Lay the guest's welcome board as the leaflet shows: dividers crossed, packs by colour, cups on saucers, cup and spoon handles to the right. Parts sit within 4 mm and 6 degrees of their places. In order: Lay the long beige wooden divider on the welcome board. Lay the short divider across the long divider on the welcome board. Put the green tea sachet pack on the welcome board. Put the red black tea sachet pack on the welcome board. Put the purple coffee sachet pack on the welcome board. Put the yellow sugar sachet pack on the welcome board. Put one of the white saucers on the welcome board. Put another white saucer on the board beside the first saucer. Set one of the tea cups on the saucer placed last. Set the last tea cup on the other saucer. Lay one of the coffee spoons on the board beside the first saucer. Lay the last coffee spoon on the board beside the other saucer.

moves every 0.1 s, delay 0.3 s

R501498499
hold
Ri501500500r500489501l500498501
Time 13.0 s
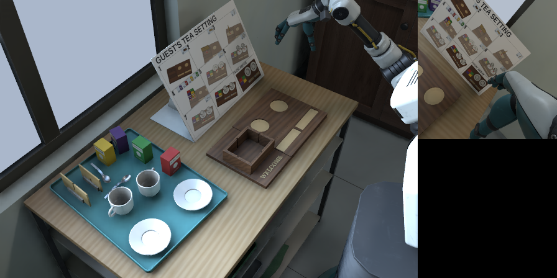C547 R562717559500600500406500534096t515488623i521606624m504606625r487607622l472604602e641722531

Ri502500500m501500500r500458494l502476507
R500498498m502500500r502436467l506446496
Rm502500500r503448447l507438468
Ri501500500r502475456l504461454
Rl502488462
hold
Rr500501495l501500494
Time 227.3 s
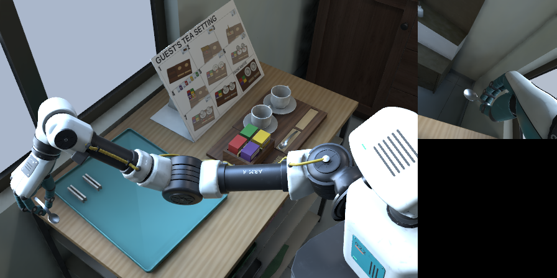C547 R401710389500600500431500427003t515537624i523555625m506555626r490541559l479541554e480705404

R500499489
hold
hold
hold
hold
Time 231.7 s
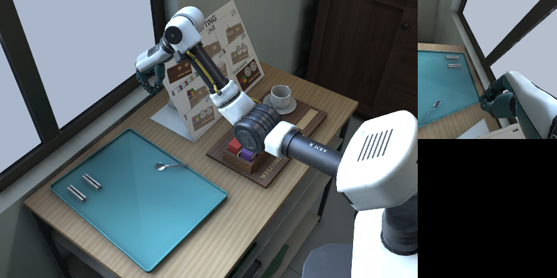C547 R455705488499600500400499495000t515542625i524551626m507551625r490541564l479539558e526700445

Rt500506498m499497499r500501498l500500499
Rl500500499
Rr500501498l500500498
hold
hold
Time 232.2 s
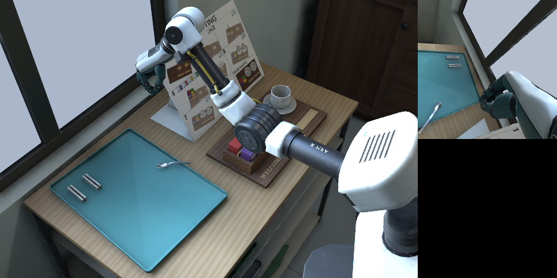C547 R455705488500600500400500495000t515542624i524550626m507551625r490541562l478540556e526700445

Rl501500500
Rt500505499i499498499m500498499
Rt500504499r500500501l501500501
Rl500500501
Rl500500501
Rl500500501
Rr500499501
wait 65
R501499498
R501500498e501497500
Re503495499
R501499499e505491498
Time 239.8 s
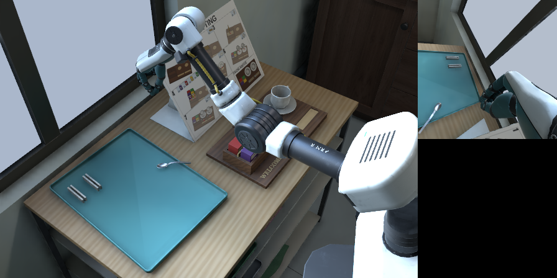C547 R455705488500600500400500495000t515542625i524550625m506550625r490541562l479540556e526700445

Re506489498
Re507487497
Re507485496
Re508484496
Re507484496
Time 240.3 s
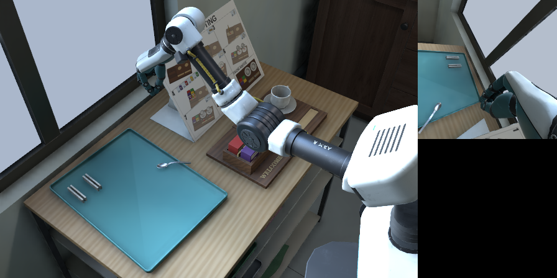C547 R455705488499600500400499495000t515542625i524550625m506550625r490541562l479540556e528698444

R501499498e507484496
R501499498e506485497
Re505486497
R501497499e503489498
Re502492499
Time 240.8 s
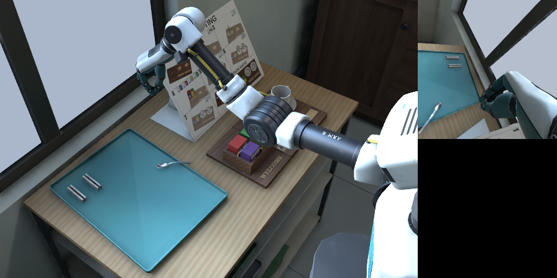C547 R455705488500600500400500495000t515542625i524550625m506550625r490541562l479540556e531691443

hold
R501497498
hold
hold
hold
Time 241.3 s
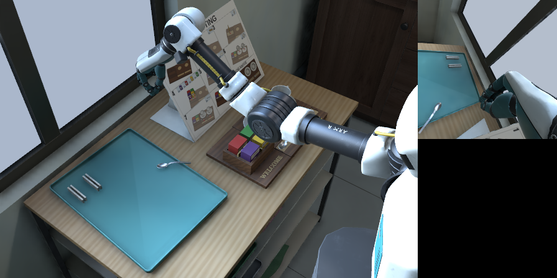C547 R455705488500600500400500495000t515542625i524550625m506550625r490541562l479540556e533687442

hold
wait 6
R497489487500504500500t500502499i500500499m500500499
R493482475500509500500t500494500i501508501m500508500r500500502l500500501
R486482458500515500500t500485500i501512500m500514500l500500502
R483490451500519500500t500482500i501517500m500518500r500500502
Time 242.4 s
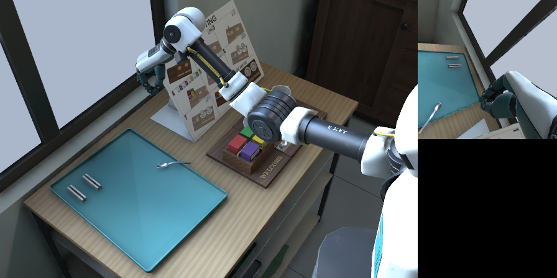C547 R455705488500600500400500495000t515542625i524550625m506550625r490541562l479540556e533688441

R485500457500516500500i499514500r500500502l500500502
R491506472500511500500i499509500r500500502
R497506487
hold
Rl501499501
